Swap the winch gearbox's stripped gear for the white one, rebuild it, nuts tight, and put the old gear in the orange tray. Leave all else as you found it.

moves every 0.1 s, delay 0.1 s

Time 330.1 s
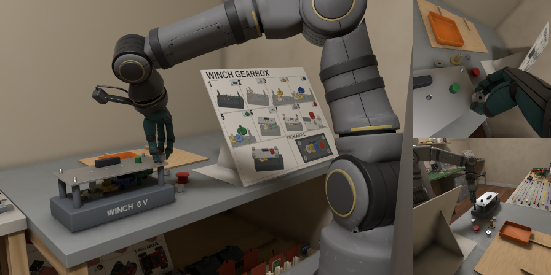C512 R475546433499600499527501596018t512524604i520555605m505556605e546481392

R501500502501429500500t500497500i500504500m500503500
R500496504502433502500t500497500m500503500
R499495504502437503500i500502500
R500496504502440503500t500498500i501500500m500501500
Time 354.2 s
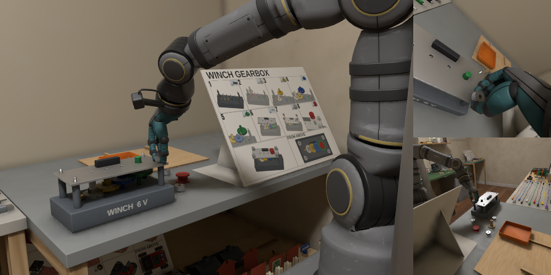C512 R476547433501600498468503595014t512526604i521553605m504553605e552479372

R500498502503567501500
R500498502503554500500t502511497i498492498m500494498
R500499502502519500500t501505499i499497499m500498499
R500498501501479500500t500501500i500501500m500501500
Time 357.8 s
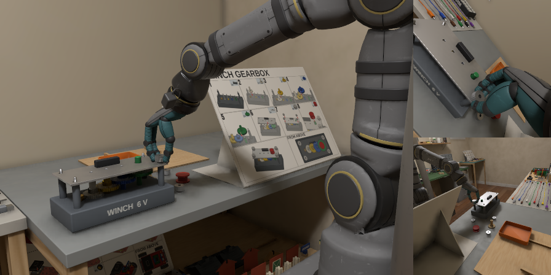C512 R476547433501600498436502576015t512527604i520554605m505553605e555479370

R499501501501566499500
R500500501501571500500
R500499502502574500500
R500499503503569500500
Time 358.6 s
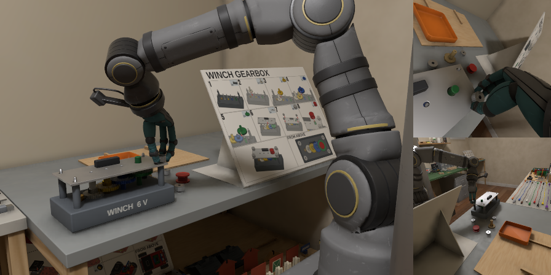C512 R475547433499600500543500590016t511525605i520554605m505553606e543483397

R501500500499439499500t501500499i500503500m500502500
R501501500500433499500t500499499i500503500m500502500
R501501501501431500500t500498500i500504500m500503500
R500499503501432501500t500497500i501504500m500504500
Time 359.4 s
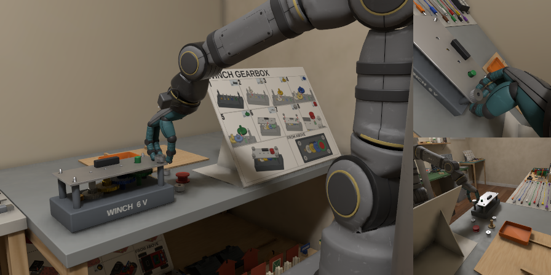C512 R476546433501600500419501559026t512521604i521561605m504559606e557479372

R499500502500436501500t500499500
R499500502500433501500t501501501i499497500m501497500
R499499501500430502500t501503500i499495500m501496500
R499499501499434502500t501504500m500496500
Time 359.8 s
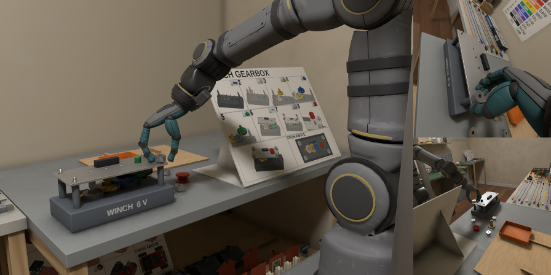C512 R476547433501600500400501492023t512522604i520558605m505557605e552479383

R499499501499461502500t500504500i500495500m500495500
R500500501499494501500t500503500i500495500m500501500
R500500500500528500500t500499500i500499500m500500499
R501500500500551500500t500506499i499497499m500497499
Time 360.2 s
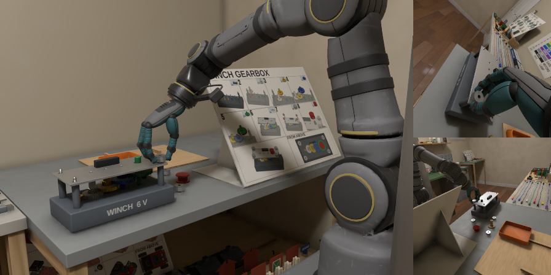C512 R475546433500600500407500464018t513524605i521555606m505555605e548480389

R501500500500563500500t501512496i499495498m500494498
R501499501500567501500
R500499501500564501500i499493498m500494498
R499498501501561501500t502511496m499493497
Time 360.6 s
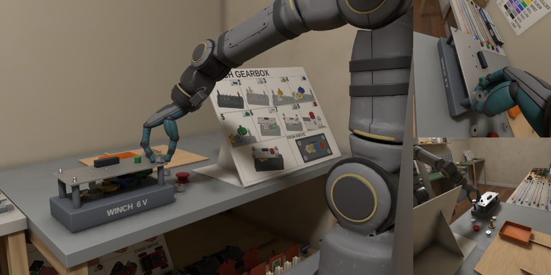C512 R476547433501600499404501530015t512527604i521555605m505554605e556479379

R499499500501558501500t502512496i498492497
R499499501501559501500
R499499501501561500500m500494498
R500499502501564500500
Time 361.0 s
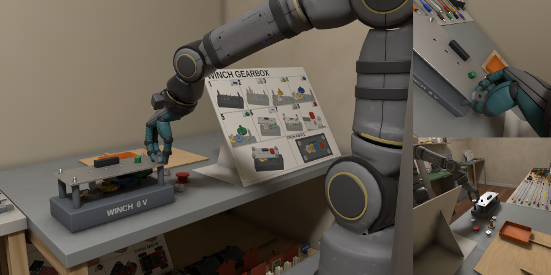C512 R476547433501600499442502581015t512527604i520554605m504553604e556479372

R500498502502567500500
R500498502502570501500
R500498502502567501500
R500498503502558500500
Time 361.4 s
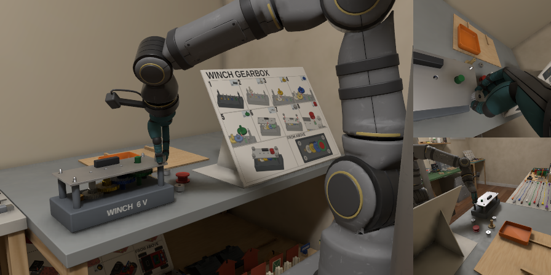C512 R476547433500600498510501599015t512526604i520554605m505553604e549479381

R501498502501537500500t502509498i499495499m500497499
R501499502500500500500t501503500i500499500m500499500
R501499502500464500500t501500500i500502500m500501500
R501499501500439500500t501500500i500503500m500502500
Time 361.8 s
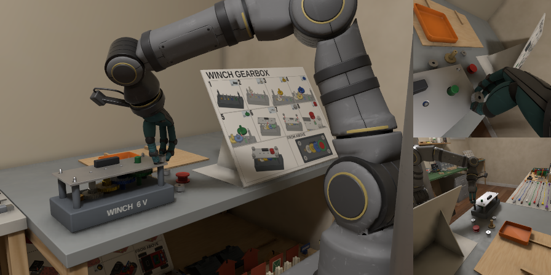C512 R475547433499600500541501591017t511524604i520554605m505553605e541482393

R501500500500433499500t501500499i500503500m500503500
R501499501501445500500t500499499i500503500m500503500
R501499502501460501500i500501500
R500498502501472501500t500498500
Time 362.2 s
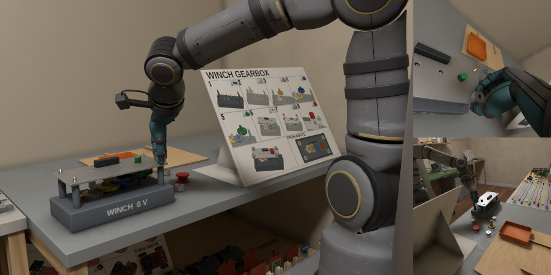C512 R476547433501600499477501597021t512523604i520557605m505556605e551479377

R500499502500477501500i500501500m500501500
R500499501500478500500m500501500
R500500501500479500500t500498500m500502500
R501500501500477500500t500498501i500501501
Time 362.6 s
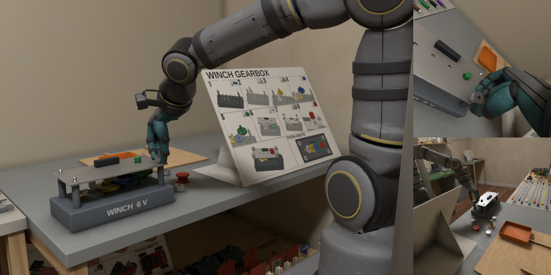C512 R475546433500600500449500586024t512521604i520558605m505558605e555479372

R501500501499468500500
R501499501499458500500
R501499501500449500500
R500499502500443501500
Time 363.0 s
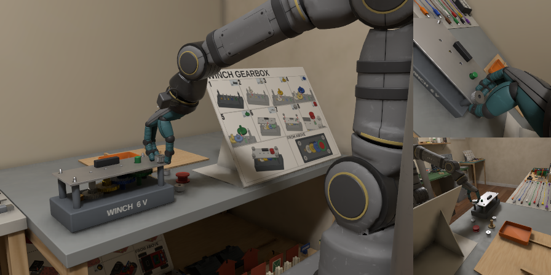C512 R476547433501600499420502559027t512520605i520559606m505559605e557479373

R499500502500439501500
R499499502500433502500
R498499501500429502500t500504500i500497500m501499501
R499499501500425502500t500506500i500494500m501496501
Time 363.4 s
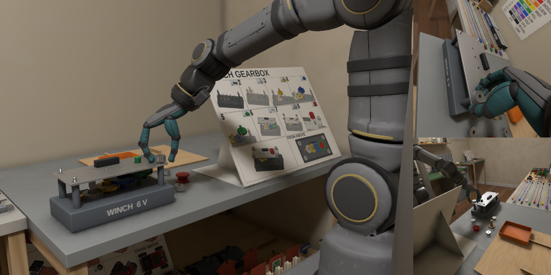C512 R476547433502600500400502494026t512520605i520558606m505559605e553479383

R499499501499426502500t500506500i500494500
R501500501499444501500t500505500i500494500m500494500
R501500501499467501500t500500499i500498500m500494500
Rt500500499m500494499
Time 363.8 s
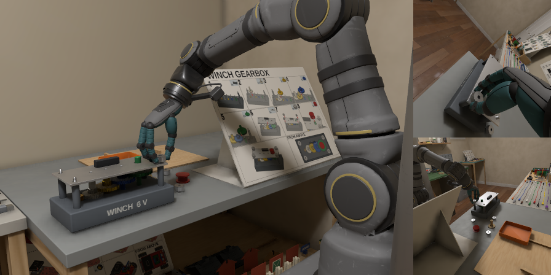C512 R475546433500600500425500434017t513524605i521554606m506554606e543483395

Rt500508498i499494498m500497498
Rt501515496i499491497m499495497
Rt502520494i498489496m499493496
R501500501500505499500t501513497i498492498m500495498
R501500500500516499500
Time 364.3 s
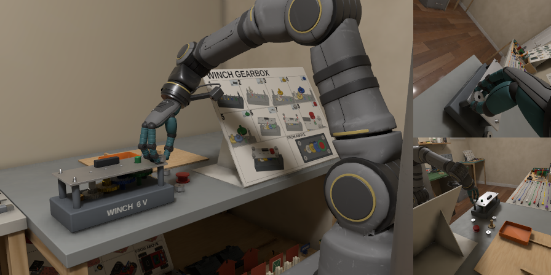C512 R475546433499600500428500431015t512526604i521553606m505553605e542483396

R501500500500532500500
R500500500500550500500
R500500501500559500500
R501500501500556500500t503514496m499494497
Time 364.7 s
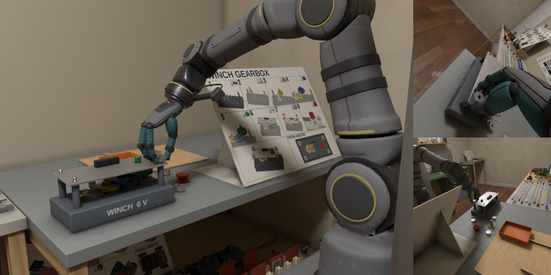C512 R475546433500600500408500461015t511525605i520553606m506553605e549480387

R501499501500543501500t504516495i499491497m499493497
R500499501500525501500
Rt504517495i498490497m500492497
hold
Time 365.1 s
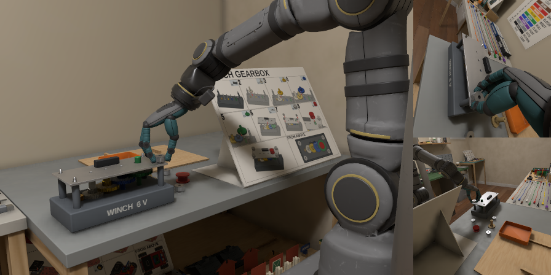C512 R476546433500600500400500504015t511526605i521553606m505553605e554479381

R500500501t505517494
Rt505518494i498490496
Rt504514496i498492498m500494498
Rt501505499i499497499m500498499
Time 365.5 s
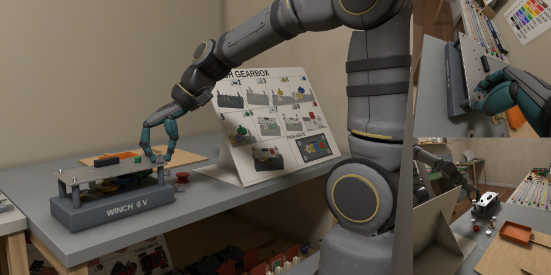C512 R475546433500600500400500507018t511524605i521554606m506554605e555479381

Rt500499500i500501500m500501500
Rt500499500i500501500m500501500
Rt500498500i500502500m500502500
Rt500498500i500502500m500502500
Rt500495500i500506500m500505500
Rt501493500i499508500m500507500
Rt502495500i499505500m500505500
Ri500502499
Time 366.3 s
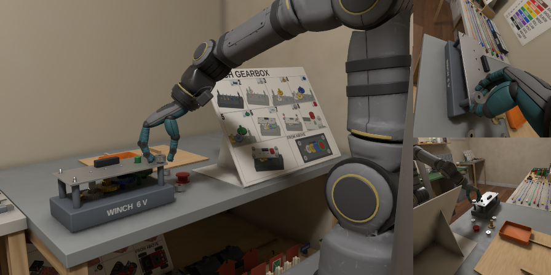C512 R475546433500600500400500507030t511518605i520561606m506561605e555479381

Ri500500499
hold
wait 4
R500494501
R500488501
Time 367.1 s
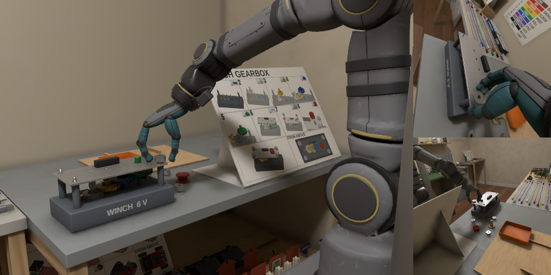C512 R475546433500600500400500507032t512517605i520562605m506562605e555479381

R497478505500498500500
R492472510500494500500
R483476519500488500500
R474486529500483500500
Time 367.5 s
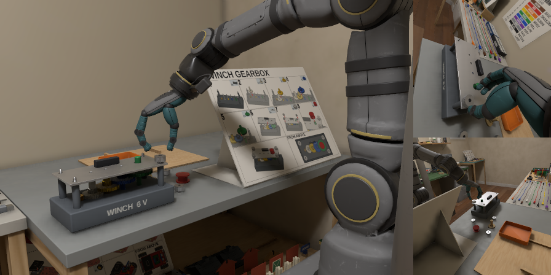C512 R473539436500600500400500502032t512517605i520562605m506562605e553479383

R465504538500478500500
R461520543499474500500
R461536542500472500500
R465546538500472500500
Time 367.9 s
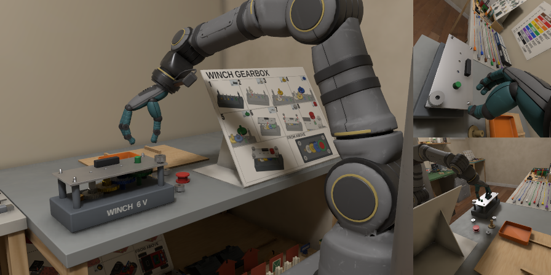C512 R462542448501600500403501475032t512517605i520562605m506562605e538486400

R473551530500476501500
R481550521500481501500
R489541512500488501500
R495530506
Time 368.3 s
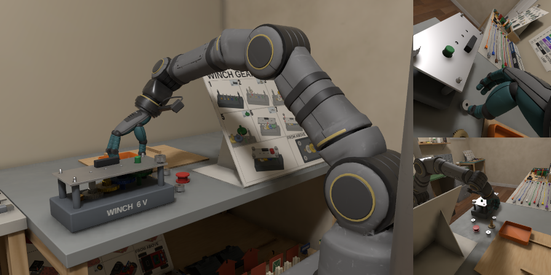C512 R454556455501600499411501455032t513517605i520562605m506562605e529496412

R499517502
hold
hold
hold
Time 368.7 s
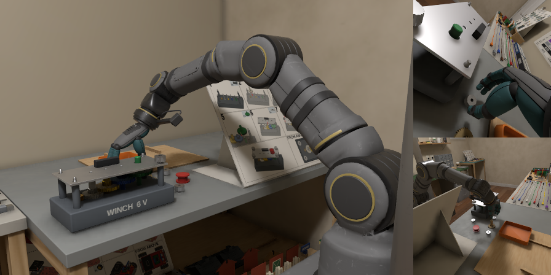C512 R454562456501600500412500452032t513517605i520562605m506562605e527500415

hold
R500503500
R500506500
R500511500
R500513501t500504500i500498500m500497500
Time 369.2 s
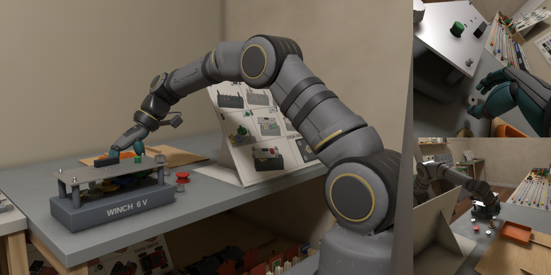C512 R454564456501600500412500452032t513517605i520562605m506562605e527501415

R501512501t500504499i500499500m500498499
R501510501t501508499i500497500m500496499
R501506500t500501500i500499500m500499500
Rt500504500i500498500m500498500
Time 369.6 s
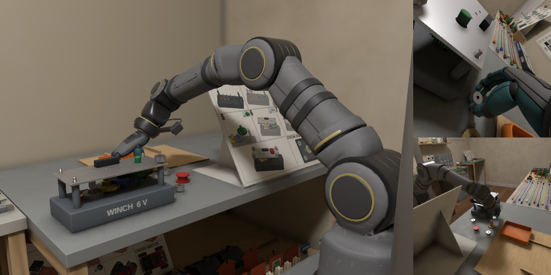C512 R454568456501600500412500452024t513523604i520559605m506558605e526501416

R500501500t500498500i500498500
Rt500503500
Rt500501500m500499500
Rt500504500i500495500m500496500
Rt500504500
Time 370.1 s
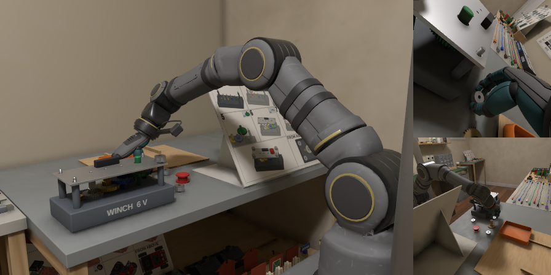C512 R454568456501600500412500452021t513524604i520557605m506557605e526501416

Ri500495500m500496500
Ri500499500m500499500
Rt500508498i499497499m500498499
Rt501513496i499495498m499495498
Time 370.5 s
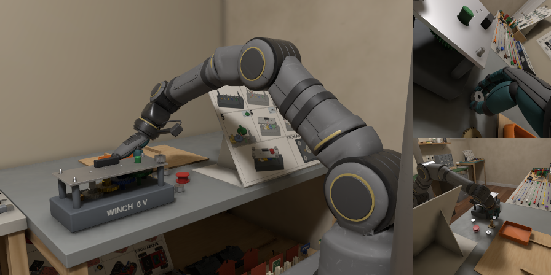C512 R454568456500600500412500452018t513525605i520554606m506555605e526501416

Ri499494498
Rt501514496i499492498m499493498
Rt501513496
hold
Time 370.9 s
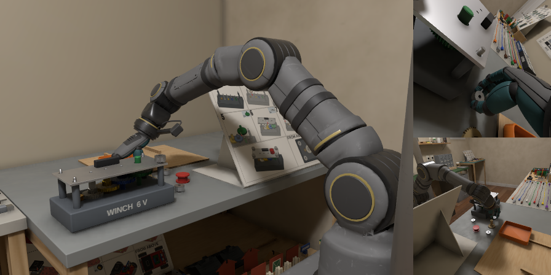C512 R454568456501600500412500452015t513527604i520554605m505554605e526501416

hold
R500494500
R499487498500499500500
R495474491500496500500
R490463483500494500500
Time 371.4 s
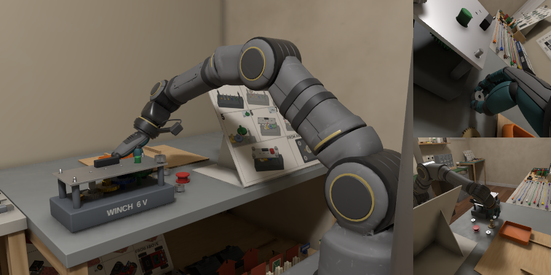C512 R453566456501600500413500452015t513526604i520554605m505554605e526501415

R483455471500490501500
R478453461500488500500
R473455452500486500500
R470459446500485500500
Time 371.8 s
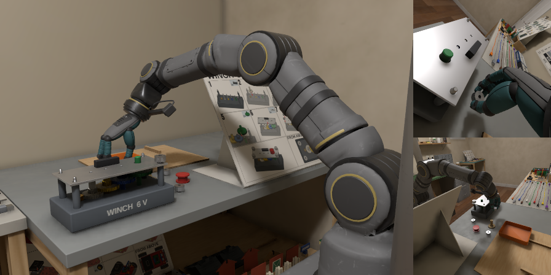C512 R448552447500600500418500442015t513526604i520554605m505554605e525498411

R468466442500485500500
R467472441500485500500
R469483445499487500500
R473493452499490500500
